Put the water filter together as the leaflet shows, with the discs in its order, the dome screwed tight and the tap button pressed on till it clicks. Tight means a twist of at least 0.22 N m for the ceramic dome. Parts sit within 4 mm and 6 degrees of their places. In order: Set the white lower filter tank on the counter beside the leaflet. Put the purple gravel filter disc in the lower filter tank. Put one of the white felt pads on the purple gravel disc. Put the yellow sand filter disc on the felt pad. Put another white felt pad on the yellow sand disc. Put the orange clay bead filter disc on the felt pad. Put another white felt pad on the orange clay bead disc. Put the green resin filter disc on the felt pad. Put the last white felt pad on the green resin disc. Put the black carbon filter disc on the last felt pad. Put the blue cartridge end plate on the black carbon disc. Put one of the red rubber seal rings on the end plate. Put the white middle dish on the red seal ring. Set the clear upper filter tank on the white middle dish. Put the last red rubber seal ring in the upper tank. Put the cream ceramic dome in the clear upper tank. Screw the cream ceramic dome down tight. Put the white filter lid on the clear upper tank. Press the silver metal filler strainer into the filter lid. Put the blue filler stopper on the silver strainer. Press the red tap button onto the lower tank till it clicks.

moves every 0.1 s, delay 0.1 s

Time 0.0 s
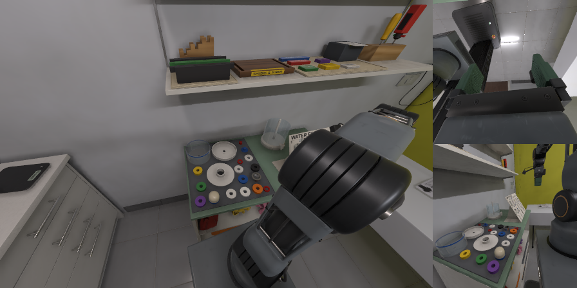C542 R605600324500600500595500532094e536539277

hold
B495500504
B483500516
B468499532
B454498546
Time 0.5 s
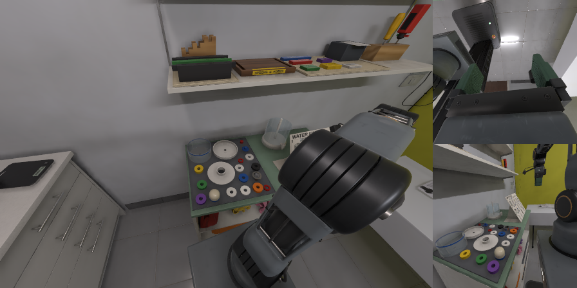C542 R605600324500600500595500532094e536539278

R500500499 B446497553
R500500500 B443497554
B447497550
B455498541
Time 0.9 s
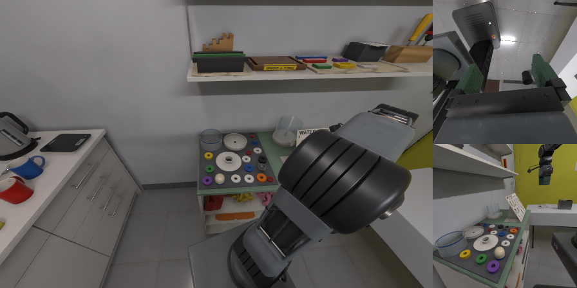C542 R604600324500600500595500532094e535539280

B469499528
B485500512
R500500501 B496500499
B501500488
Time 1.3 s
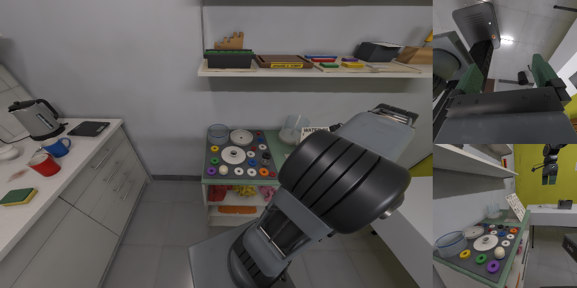C542 R604600324500600500595500532094e536539277

B501500479
B501500471
B501500463
B501500455
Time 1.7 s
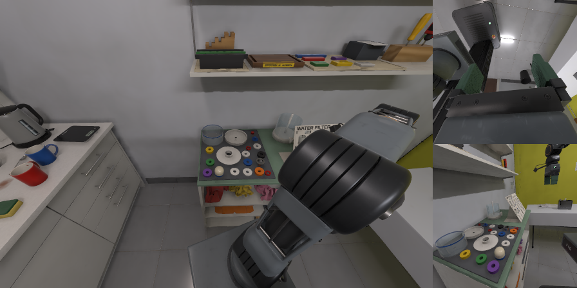C542 R605600324500600500595500532094e536539277

R501500500 B501500447
R501500499 B501500440
B501500434
B502500429
